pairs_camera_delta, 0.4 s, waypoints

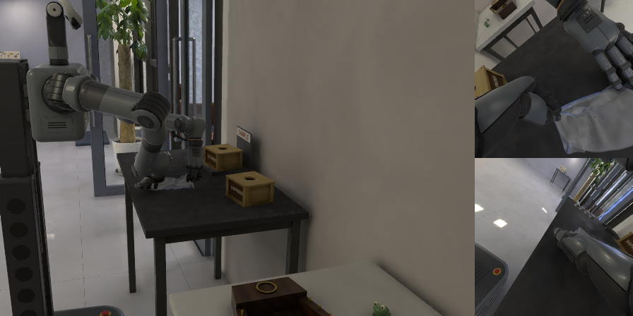R -351 170 1817, -11 95 29, -29 -31 91, 29, tips 58 103 74, 33 143 96, 6 153 101, -22 144 97. L -199 84 1922, -19 83 52, -27 -55 79, 0, tips 16 -39 125, 24 -51 125, 6 -49 126, -13 -48 121. Base. Camera 1460, 2 -96 -26

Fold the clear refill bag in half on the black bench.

R: position x=+0 y=+2 z=+0 rotation rx=-0.9 ry=+0.1 rz=-0.1 grip=-3 thumb thumb_x=+0 thumb_y=+0 thumb_z=+0 index index_x=+0 index_y=+0 index_z=+1 middle middle_x=+0 middle_y=-5 middle_z=+5 ring ring_x=+0 ring_y=+0 ring_z=+0 | L: position x=+3 y=+10 z=+0 rotation rx=+6.0 ry=-4.9 rz=+3.1 thumb thumb_x=+3 thumb_y=-16 thumb_z=-5 index index_x=-1 index_y=+8 index_z=-3 middle middle_x=+0 middle_y=+4 middle_z=-3 ring ring_x=+0 ring_y=+0 ring_z=+0 | base forward=+0 left=+0 turn_left=+0.0
